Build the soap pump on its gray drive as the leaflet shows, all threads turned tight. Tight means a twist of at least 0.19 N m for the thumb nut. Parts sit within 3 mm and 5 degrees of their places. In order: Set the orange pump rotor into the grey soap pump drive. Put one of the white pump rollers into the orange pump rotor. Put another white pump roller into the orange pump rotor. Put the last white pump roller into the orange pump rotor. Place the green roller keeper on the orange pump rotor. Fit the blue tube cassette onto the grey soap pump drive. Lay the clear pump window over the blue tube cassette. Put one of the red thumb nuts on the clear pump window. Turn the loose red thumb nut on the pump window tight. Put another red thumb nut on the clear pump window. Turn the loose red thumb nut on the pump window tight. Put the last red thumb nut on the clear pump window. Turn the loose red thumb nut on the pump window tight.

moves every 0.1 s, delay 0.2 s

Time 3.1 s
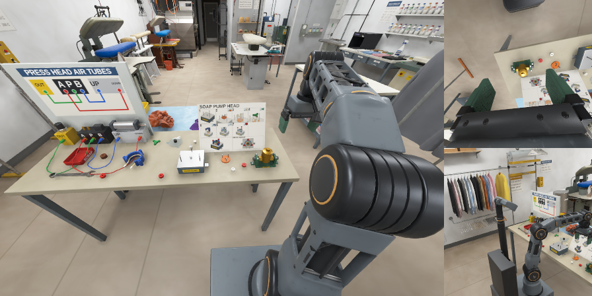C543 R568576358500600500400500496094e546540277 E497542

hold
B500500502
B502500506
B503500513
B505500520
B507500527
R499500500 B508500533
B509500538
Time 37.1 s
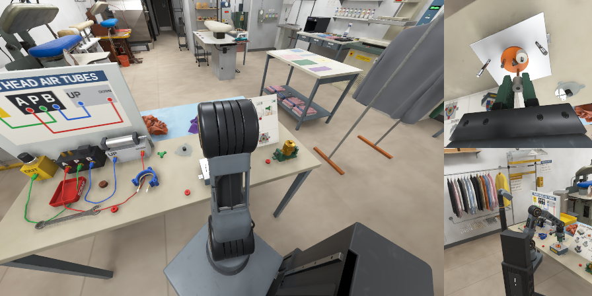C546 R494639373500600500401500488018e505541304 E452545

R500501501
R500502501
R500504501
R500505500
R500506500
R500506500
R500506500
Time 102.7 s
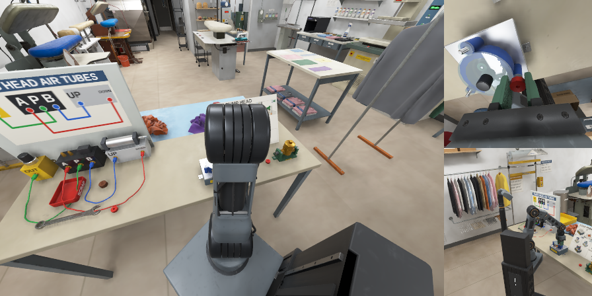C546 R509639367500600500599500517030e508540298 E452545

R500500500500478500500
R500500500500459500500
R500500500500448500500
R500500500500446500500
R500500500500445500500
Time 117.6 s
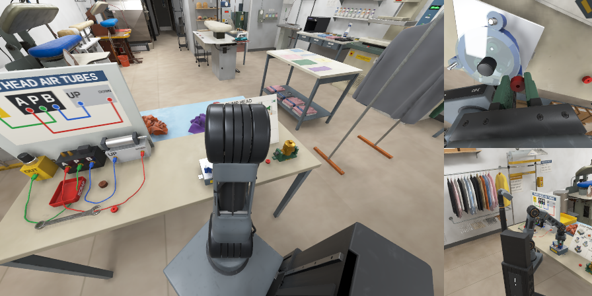C546 R509639367500600500571501571024e508540298 E452545

hold
hold
hold
R500500500500500500510
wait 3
R500499500
R500491500500501500500
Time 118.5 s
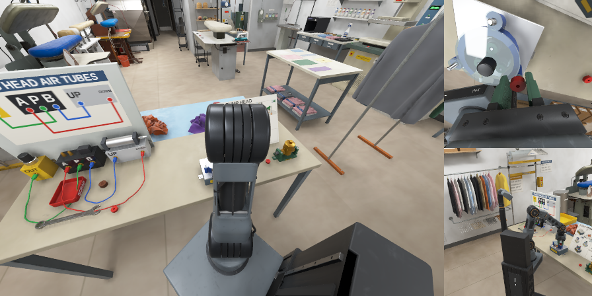C546 R509639367500600500571501571033e508540299 E452545

R502480500
R515479504501494500500
R530484509500485500511
R539492512500477500500
R541497513500471500500
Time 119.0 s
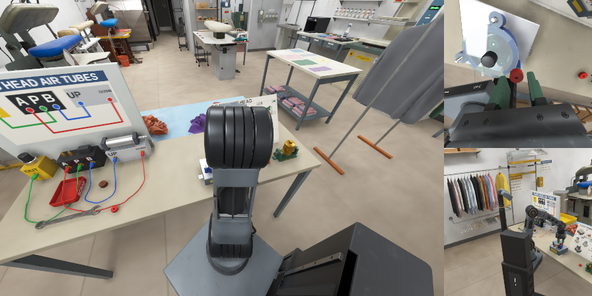C546 R511633368500600500569500572034e509539296 E452545

R541502512500469499500
R541504512500468499500
R540506512500468499500
R539508512500469499500
R539510512500469499500
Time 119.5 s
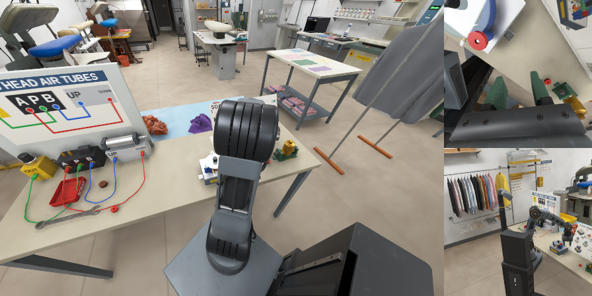C546 R532632374499600500527500596045e513541302 E452545

R539512511500468500500
R537514511501469500500
R536517511501469499500
R534521511500469499500
R532525510500469499500
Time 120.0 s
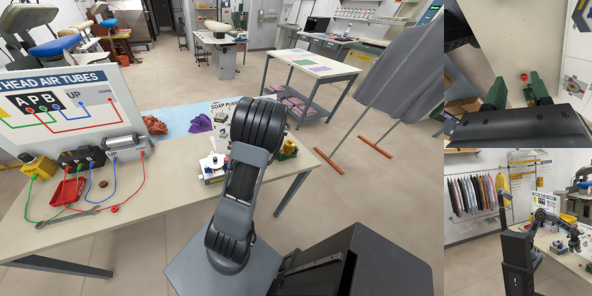C546 R552637380499600500471500596045e522545312 E452545

R527529508500472499500
R520530506501477499500
R512528504500486500500
R506522502500494500500
R502513501
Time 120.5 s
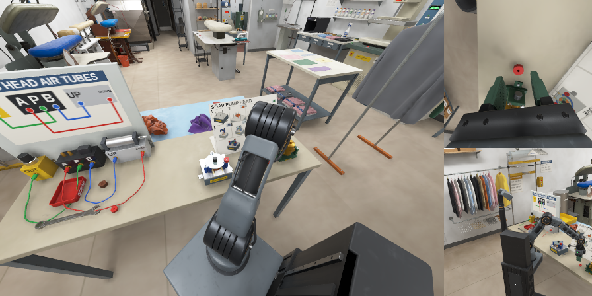C546 R568651384500600500427500569045e532554323 E452545

R500505500
hold
hold
R500505502
R500512503
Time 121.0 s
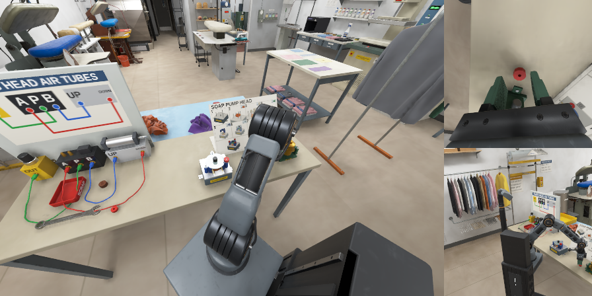C546 R569657384500600500424500565045e534557326 E452545

R499517503
R499518501
R500514501
R500511500500499500500
hold
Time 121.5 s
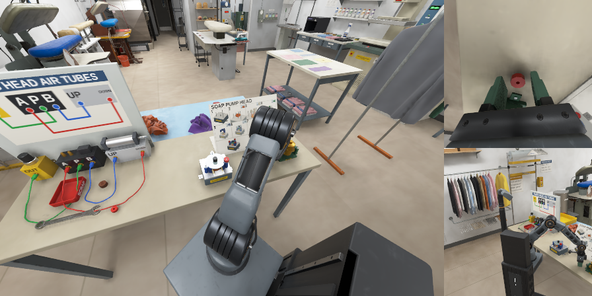C546 R569664385500600500424500565045e536559328 E452545

hold
R500500500
R500500500500500500470
hold
hold
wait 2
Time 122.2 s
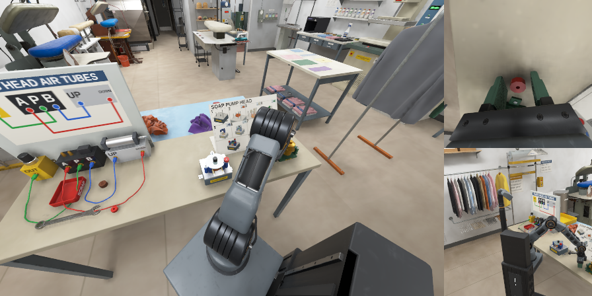C546 R569666386500600500423500564045e536561330 E452545

hold
hold
hold
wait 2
R500489500
R498478500500499500500
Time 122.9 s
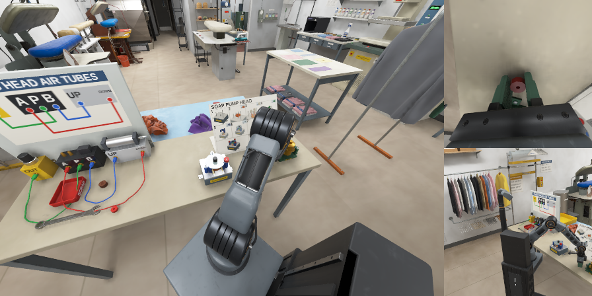C546 R569666385500600500423500564026e536561330 E452545

R491469499500491499500
R484467498500481500500
R478469499500474500500
R476476498499471500500
R474480499499469500500
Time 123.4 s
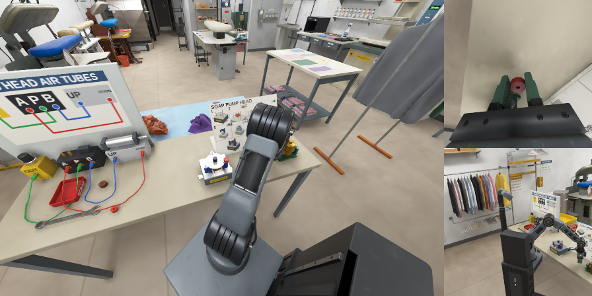C546 R566655385500600501416500554026e532555324 E452545

R473482498500469500500
R472484498500469500500
R470486498500469500500
R470487498499469500500
R470488498499470500500
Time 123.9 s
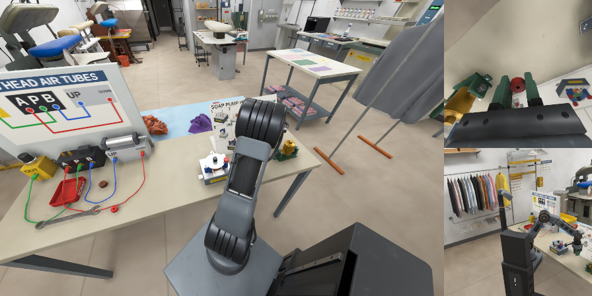C546 R552644385500600501400500501026e524548318 E452545

R469489498500470500500
R469489498500469500500
R469490498500469500500
R469491498500469500500
R468492498500469500500
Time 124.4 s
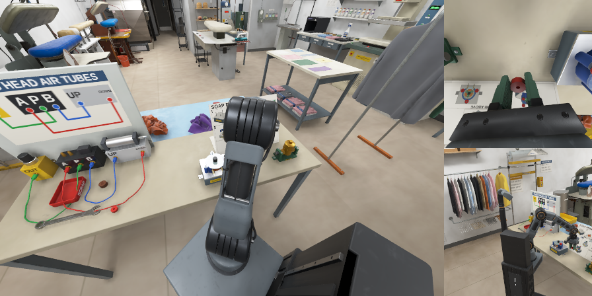C546 R536637384501600500415501448026e516545313 E452545

R468492498499470500500
R468493498499469500500
R468494498500469500500
R468495498500469500500
R468495498500470500500
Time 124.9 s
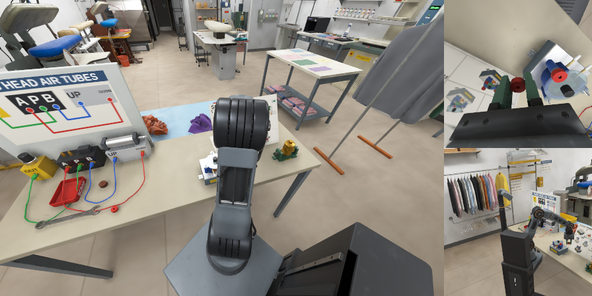C546 R519633383501600500456500410026e511543308 E452545

R468496498500470501500
R467498498499470501500
R466501498499474500500
R466504498500480500500
R474508498500489500500
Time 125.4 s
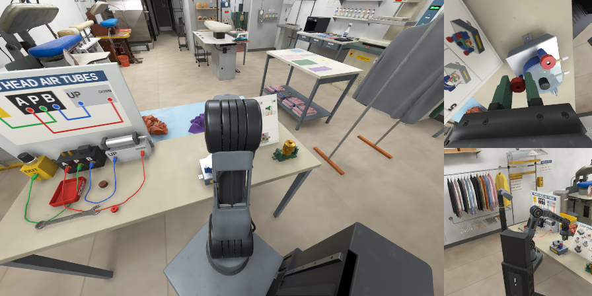C546 R502631382500600500510500400026e507542307 E452545

R484510499
R493508500
hold
hold
hold
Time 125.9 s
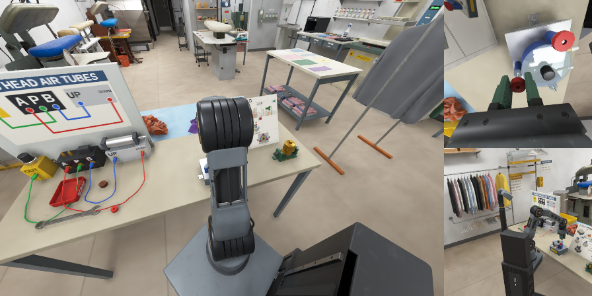C546 R491634381501600500529500404026e503543308 E452545

hold
R501501500500500501500
R501502500500499502500
R501503500
R500504500
R500505500
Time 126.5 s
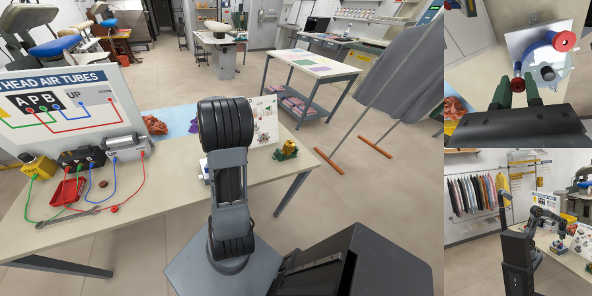C546 R491635381499600500529500404026e504543309 E452545

R500505500
R500504500
R500504500
R500504500
R500504500
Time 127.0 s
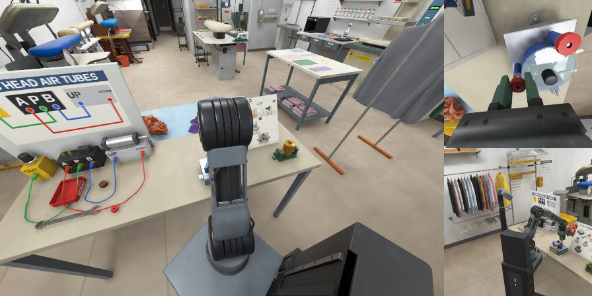C546 R491637381499600500529500404026e504543310 E452545

hold
hold
R500501500500522500500
R500501500499543500500
R500501500499553500500
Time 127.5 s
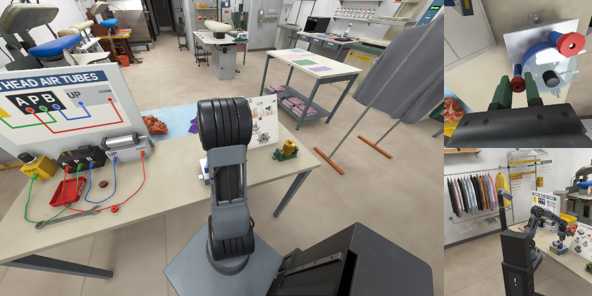C546 R491639381499600500529500404026e503543310 E452545

R500501500499554500500
R500501500499554500500
R500501500499554501500
R500501500499554501500
R500501500499554501500
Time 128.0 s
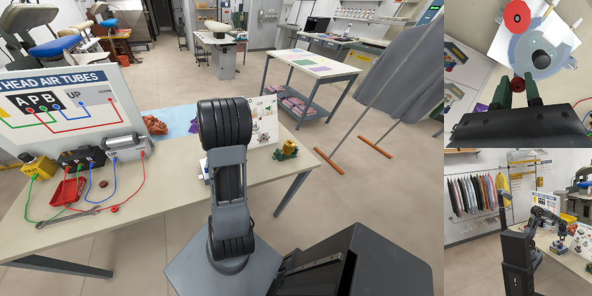C546 R491639381499600500445500417026e503543310 E452545

R500501500499554501500
R501501500499554501500
R501501500499553501500
R501501500499553501500
R501501500499554501500
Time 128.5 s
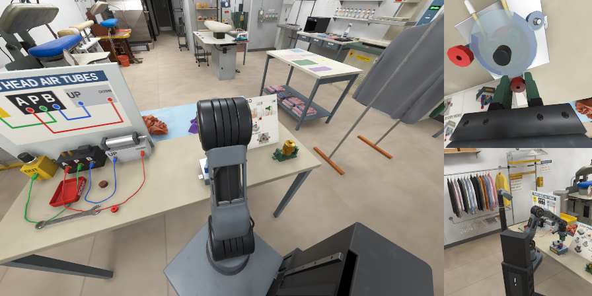C546 R491639381500600500400500499026e503543310 E452545

R501501500500555501500
R501501500500554501500
R501501500500553501500
R501501500500554501500
R501501500500555501500
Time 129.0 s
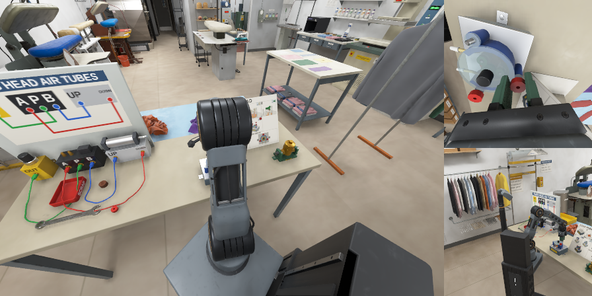C546 R491639381500600500443500582026e503543310 E452545

R501501500500554501500
R501501500500554501500
R501501500500553501500
R501501500499554501500
R501501500499554500500
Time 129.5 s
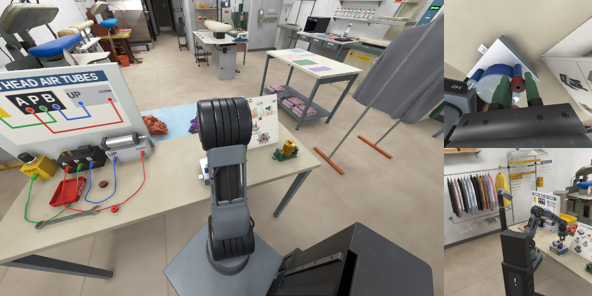C546 R491639381499600500535500594026e503543311 E452545

R501501500499550500510
R501500499499533501509
hold
hold
hold
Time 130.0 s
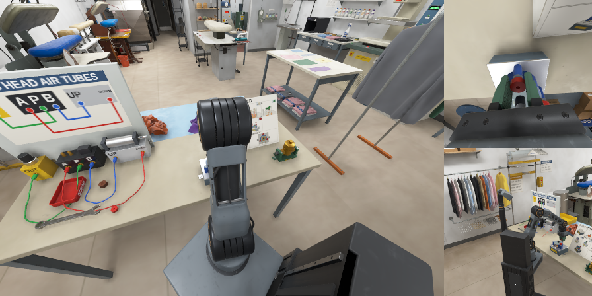C546 R491639381499600500594501535026e503543310 E452545

hold
R500500501500496500500
R500500500500478500500
R500500500501458499500
R500500500501448500500
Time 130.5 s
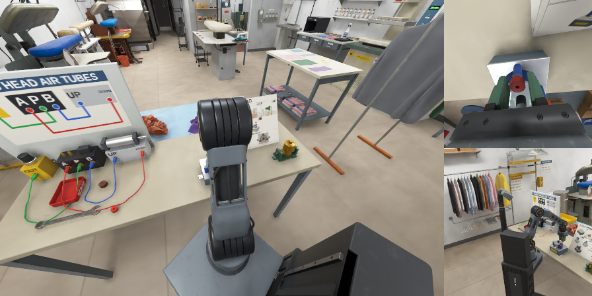C546 R491639381499600500594501535035e503543310 E452545

R500500500500446500500
R500500500500446500500
R500500500501446500500
R500500500501445500500
R500500500501446500500
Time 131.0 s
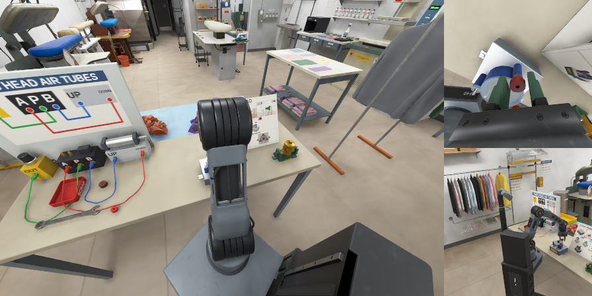C546 R491639381499600500534501594035e503543310 E452545

R500500500500446499500
R500500500500446499500
R500500500500446500500
R500500500500445500500
R500500500501446500500
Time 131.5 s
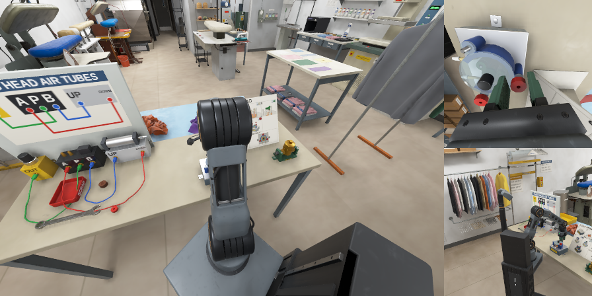C546 R491639381499600500441500580035e503543311 E452545

R500500500501445500500
R500500500500446500500
R500500500500446500500
R500500500501445500500
R500500500501445500500
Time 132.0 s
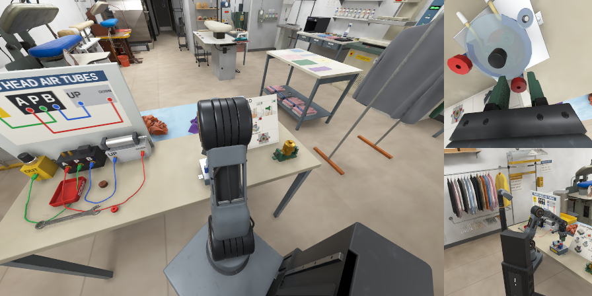C546 R491639381499600500400499495035e503543310 E452545

R500500500501446499500
R500500501500446499500
R500500500500445500500
R500500500500445500500
R500500500501446500500
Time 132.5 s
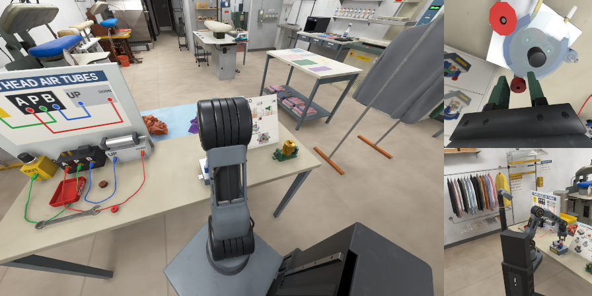C546 R491639381499600500448499414035e503543311 E452545

R500500500501446500500
R500500500501446500500
R500500500501446500500
R500500500500446500500
R500500500500449499500
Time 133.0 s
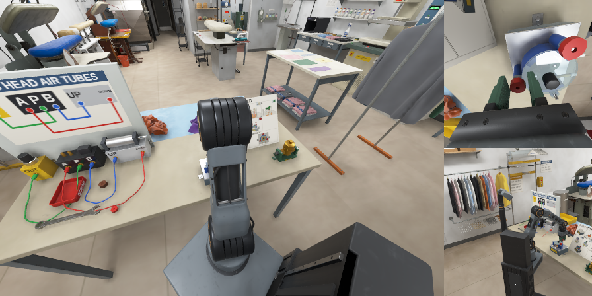C546 R491639381499600500543501410035e503543310 E452545

R500500500501467500500
R500500500501487500500
R500500500500498500500
R500500500500501500480
R500500500500501500500
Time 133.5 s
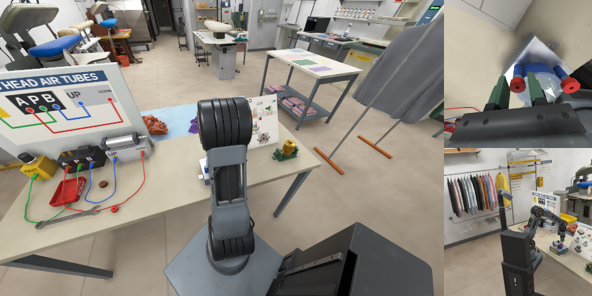C546 R491639381499600500590501457035e503543310 E452545

hold
hold
hold
hold
hold
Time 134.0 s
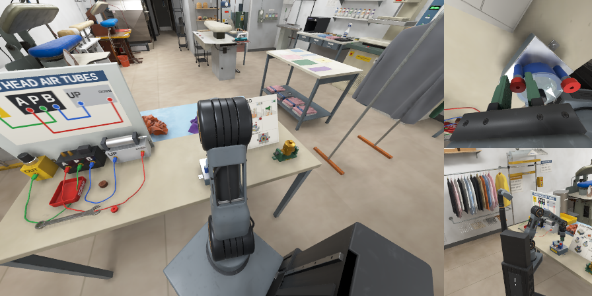C546 R491639381499600500590501457026e504543310 E452545

hold
R501500500499521500500
R501500500499543500500
R501500500499554500500
R500500500499555500500
R500500500499555500500
